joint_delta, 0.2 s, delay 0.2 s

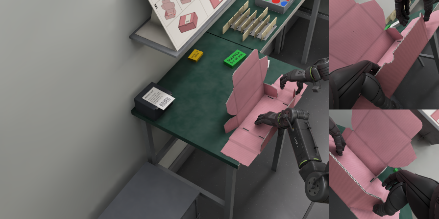R joints 23 43 -63 114 -3 -62 68, 458 -134 851, 17 2 -99, 98 10 17, 47, tips 12 9 104, 17 68 105, 3 68 105, -11 68 102, -23 70 92. L joints 12 25 -49 105 2 -61 38, 441 60 813, 4 -1 -100, -95 31 -4, 81, tips 14 7 103, 18 -89 104, 4 -88 105, -10 -90 102, -24 -88 86. Torso joints 811. Base. Camera 70 1132 2234, 42 -50 -76, -82 -57 -8

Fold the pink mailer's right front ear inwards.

R574385490407590418458496t501504500i501499501m500501500 L505497497483521492492487t499500500i500500500m500516502r500500500l500500500
